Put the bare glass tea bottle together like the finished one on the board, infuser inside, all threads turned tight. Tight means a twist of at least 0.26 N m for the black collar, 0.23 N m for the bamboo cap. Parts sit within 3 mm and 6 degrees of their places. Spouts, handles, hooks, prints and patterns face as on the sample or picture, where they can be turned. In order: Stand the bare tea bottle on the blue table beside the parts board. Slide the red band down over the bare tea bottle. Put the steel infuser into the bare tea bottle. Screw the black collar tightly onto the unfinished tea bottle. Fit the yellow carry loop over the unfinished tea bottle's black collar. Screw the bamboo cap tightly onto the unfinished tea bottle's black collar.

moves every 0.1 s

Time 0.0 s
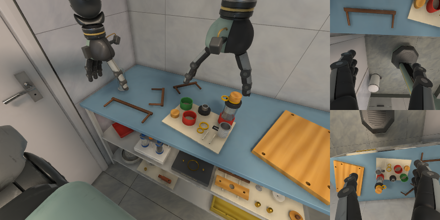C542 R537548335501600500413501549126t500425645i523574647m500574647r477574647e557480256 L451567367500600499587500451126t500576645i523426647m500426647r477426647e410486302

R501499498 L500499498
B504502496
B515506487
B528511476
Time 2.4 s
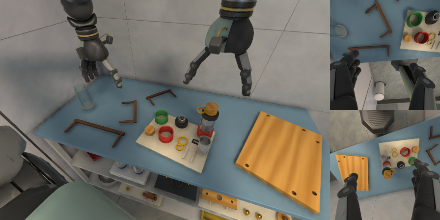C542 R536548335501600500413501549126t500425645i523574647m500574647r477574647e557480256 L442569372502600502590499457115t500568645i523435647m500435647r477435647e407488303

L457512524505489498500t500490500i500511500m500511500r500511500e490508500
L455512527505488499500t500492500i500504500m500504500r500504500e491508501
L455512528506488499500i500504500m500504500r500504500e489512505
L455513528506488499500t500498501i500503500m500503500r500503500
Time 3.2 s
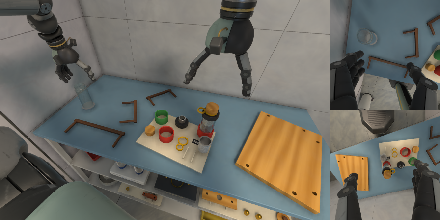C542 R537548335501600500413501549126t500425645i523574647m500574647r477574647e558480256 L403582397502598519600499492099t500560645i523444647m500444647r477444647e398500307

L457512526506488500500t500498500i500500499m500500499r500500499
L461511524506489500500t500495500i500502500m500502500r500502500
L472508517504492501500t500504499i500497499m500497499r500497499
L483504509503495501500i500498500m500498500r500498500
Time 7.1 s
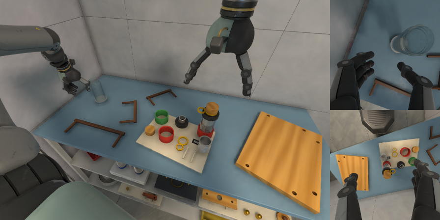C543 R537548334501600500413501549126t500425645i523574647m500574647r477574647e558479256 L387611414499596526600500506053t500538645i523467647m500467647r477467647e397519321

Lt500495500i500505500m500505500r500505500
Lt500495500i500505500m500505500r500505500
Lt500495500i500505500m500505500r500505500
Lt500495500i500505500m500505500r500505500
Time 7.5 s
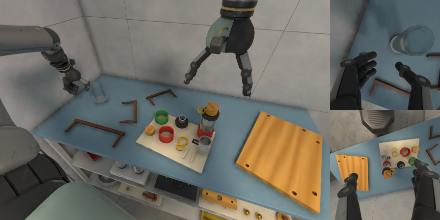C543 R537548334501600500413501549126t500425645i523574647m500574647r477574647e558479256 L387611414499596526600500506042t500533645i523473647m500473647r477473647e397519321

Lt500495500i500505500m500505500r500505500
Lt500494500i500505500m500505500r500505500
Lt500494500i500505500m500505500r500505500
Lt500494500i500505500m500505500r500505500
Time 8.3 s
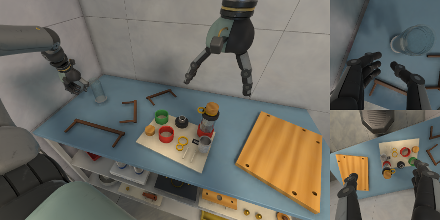C543 R537548334501600500413501549126t500425645i523574647m500574647r477574647e558479256 L387611414499596526600500506019t500521645i523484647m500484647r477484647e397519321

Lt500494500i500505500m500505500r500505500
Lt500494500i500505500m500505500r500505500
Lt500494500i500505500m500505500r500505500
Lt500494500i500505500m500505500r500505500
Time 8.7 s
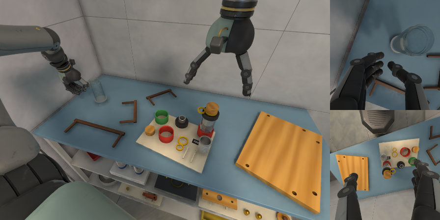C543 R537548334501600500413501549126t500425645i523574647m500574647r477574647e558479256 L387611414499596526600500506009t500515645i523489647m500489647r477489647e397519321

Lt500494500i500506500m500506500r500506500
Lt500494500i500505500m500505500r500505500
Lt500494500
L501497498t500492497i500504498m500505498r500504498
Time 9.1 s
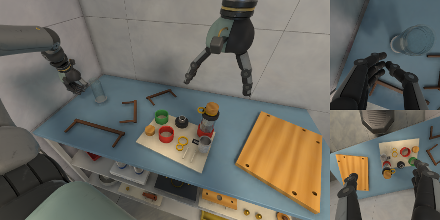C543 R537548334501600500413501549126t500425645i523574647m500574647r477574647e558479256 L387611414499596526600500506000t500509646i523495647m500494647r477495647e397519321

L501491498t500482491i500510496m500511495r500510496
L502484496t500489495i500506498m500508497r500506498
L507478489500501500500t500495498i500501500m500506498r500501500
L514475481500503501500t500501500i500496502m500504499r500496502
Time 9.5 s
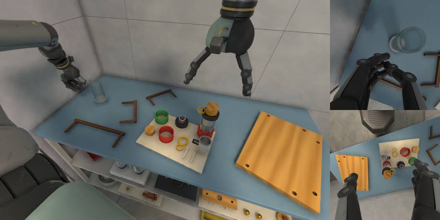C543 R537548334501600499413501549126t500425645i523574647m500574647r477574647e558479256 L388605413499596526600500505000t500505644i523501645m500492648r477501645e396516319

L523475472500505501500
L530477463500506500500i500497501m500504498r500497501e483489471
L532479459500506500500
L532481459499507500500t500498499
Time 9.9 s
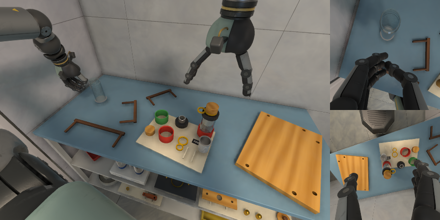C542 R537548334501600499413501550126t500425645i523574647m500574647r477574647e557479256 L400595399500596527600501497000t500508645i523498646m500493648r477498646e389510306

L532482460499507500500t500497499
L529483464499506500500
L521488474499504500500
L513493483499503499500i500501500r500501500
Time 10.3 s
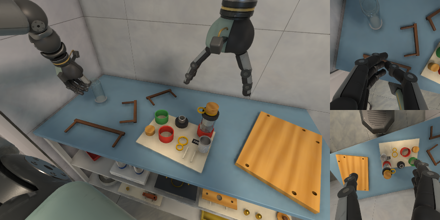C542 R537548335501600499413501549126t500425645i523574647m500574647r477574647e557480257 L412589385502596527599501489000t500507645i523497646m500493647r477497646e387505295

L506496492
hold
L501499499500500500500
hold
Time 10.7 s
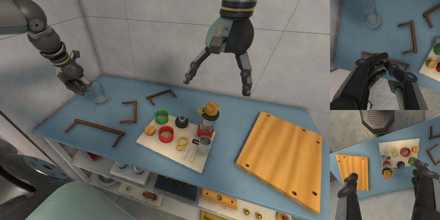C542 R537548335501600499413501549126t500425645i523574647m500574647r477574647e557480256 L413588383503596526599500487000t500507645i523498646m500493647r477498646e386505294

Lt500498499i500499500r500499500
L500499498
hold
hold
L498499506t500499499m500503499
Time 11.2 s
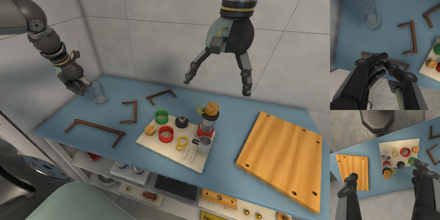C542 R537548335501600500413501549126t500425645i523574647m500574647r477574647e557480256 L413588383503596526599500487000t500507645i523497646m500493647r477497646e386505294

L496499513500499500500t500511501i500487502m500491501r500487502
L495499518t500530502i500467503m500477502r500467503
L494499521500499500500t500541500i500463501m500464500r500463501
L493499522501498500500t500536499i500465499r500465499
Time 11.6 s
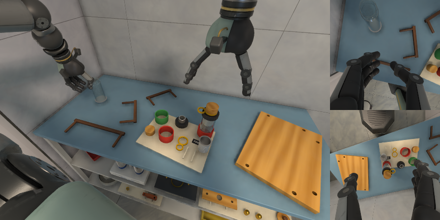C542 R537548335501600500413501549126t500425645i523574647m500574647r477574647e557480256 L411588391503597526599500488035t500528647i523473649m500475649r477473649e389505300

L493499522t500523498m500478498
L493498523501499500500i500488498m500488498r500488498
L493498522500499501500
L494499522500498501500
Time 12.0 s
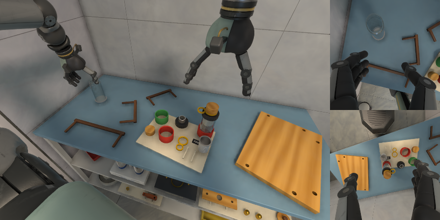C542 R537548335501600500413501549126t500425645i523574647m500574647r477574647e558479256 L408588401502597526600500490078t500549645i523452647m500453647r477452647e395505308

L494499523t500501500
L493499523501499500500
L493499522501499500500
L493499522501498500500
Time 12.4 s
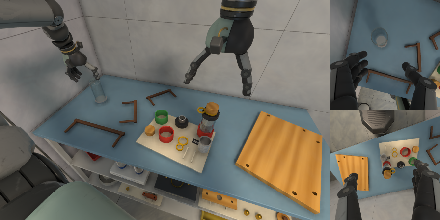C543 R537548335501600500413501549126t500425645i523574647m500574647r477574647e557479256 L405589412502597526600500492080t500550645i523451647m500452647r477451647e402506317

L493499522
L494499522501499500500
L494502520501499500500
L495507514500499500500
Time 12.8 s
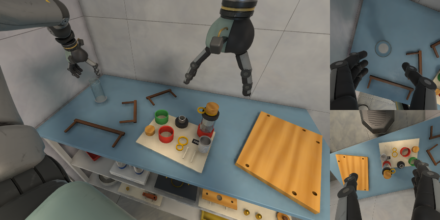C543 R537548334501600500413501549126t500425645i523574647m500574647r477574647e557479256 L402589421501596526600500494080t500550645i523451647m500452647r477451647e409509325

L498509507
L500506501
hold
hold
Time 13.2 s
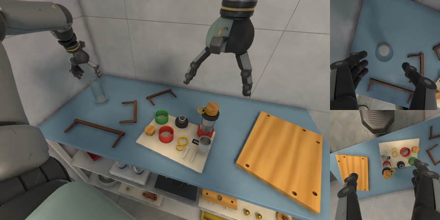C543 R537548334501600500413501549126t500425645i523574647m500574647r477574647e558479256 L401593424501597526600500495080t500550645i523451647m500452647r477451647e411511328

L500498498
L500500499t500498500i500502500m500501500r500502500
L500506501t500495500m500502500
L500512503501500500500t500498500m500501500
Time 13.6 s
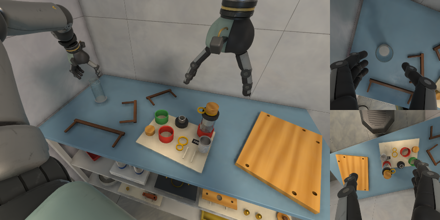C543 R537548334501600500413501549126t500425645i523574647m500574647r477574647e557479256 L401594425501596526600500495079t500549645i523452646m500453647r477452646e411511328

L499518505t500495500i500503500m500502500r500503500
L500522506t500489499i500506500m500506500r500506500
L501525506t500501500i500501500m500501500r500501500
L501524505i500499500m500499500r500499500
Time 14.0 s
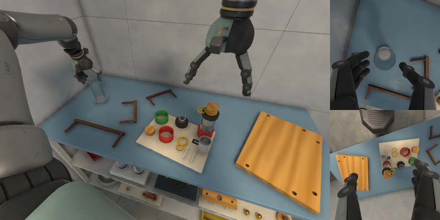C543 R537548334501600500413501549126t500425645i523574647m500574647r477574647e557479256 L401602428501596527600500495070t500543645i523456646m500456647r477456646e412517332

L501520504
L501514503t500498500i500502500m500502500r500502500
L500507501i500505500m500505500r500505500
hold
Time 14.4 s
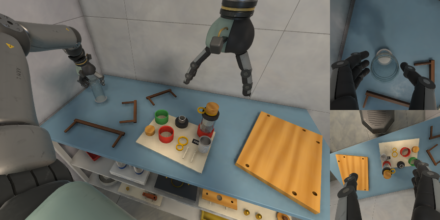C543 R537548334501600500413501549126t500425645i523574647m500574647r477574647e558479256 L401611430501596527600500495071t500545645i523456647m500456647r477456647e413521334

L501498498t500495500i500505500m500505500r500505500
Lt500495500i500505500m500505500r500505500
Li500505500m500505500r500505500
Lt500495500i500505500m500505500r500505500
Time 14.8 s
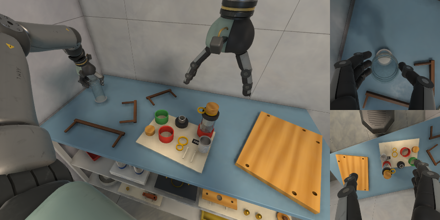C543 R537548334501600500413501549126t500425645i523574647m500574647r477574647e557479256 L401611430501596527600500495062t500541645i523462647m500461647r477462647e412521334

Lt500495500i500505500m500500499r500505500
Lt500500499i500505500m500499500r500505500
Lt500501500i500505500r500505500
Li500505500r500505500
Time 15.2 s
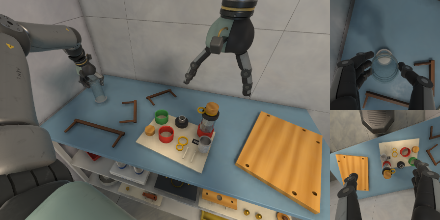C543 R537548334501600500413501549126t500425645i523574647m500574647r477574647e557479256 L401611430501596527600500495061t500539645i523467647m500461647r477467647e412521334

Li500505500r500501500
Li500505500r500499500
Li500505500
Lt500499500i500501500r500501500
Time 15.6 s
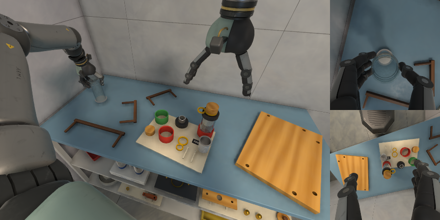C543 R537548334501600500413501549126t500425645i523574647m500574647r477574647e557479256 L401611430501596527600500495062t500540645i523471647m500461647r477468647e412521334

Lt500487498i500506499m500507499r500507499
Lt500474494i500511497m500513498r500514497
Lt500466490i500517495m500518497r500518496
L501497498t500468490i500517495
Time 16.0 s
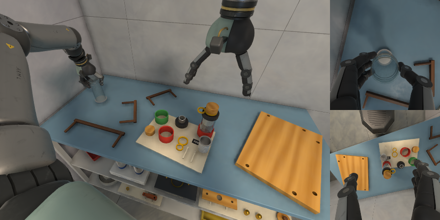C543 R537548334501600499413501549126t500425645i523574647m500574647r477574647e557479256 L401611430501596527600500495056t500537645i523473646m500463646r477469646e412521334

L501490497t500467489i500519494m500519496r500519495
L502482494
L506475486t500468490r500520495e492488490
L510470475
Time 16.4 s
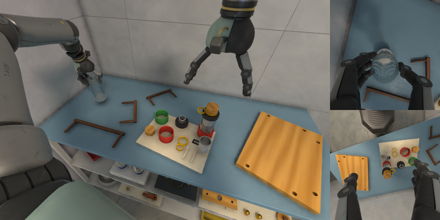C543 R537548334501600499413501549126t500425645i523574647m500574647r477574647e558479255 L403604426501596527600500495056t500536645i523473646m500463646r477470646e410517331

L515473463
L518477453500499500500
L521480449
L522480449
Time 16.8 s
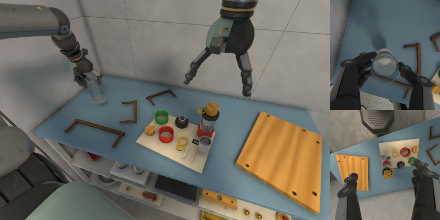C543 R537548334501600499413501549126t500425645i523574647m500574647r477574647e558479256 L409596410501596528600501496056t500536645i523473646m500463646r477470646e398510316

L522481450
L520482453
L514486464
L509490476
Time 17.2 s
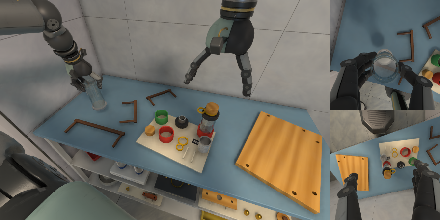C542 R537548335501600499413501549126t500425645i523574647m500574647r477574647e558480256 L418589390501596528600501496056t500536645i523473646m500463646r477470646e389507303

L505494488
L502497496
hold
hold
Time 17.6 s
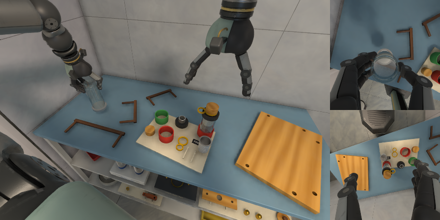C543 R537548335501600499413501549126t500425645i523574647m500574647r477574647e557480256 L419589388501596527600500496056t500536645i523473646m500463646r477470646e389506301

hold
hold
hold
L500496498
hold
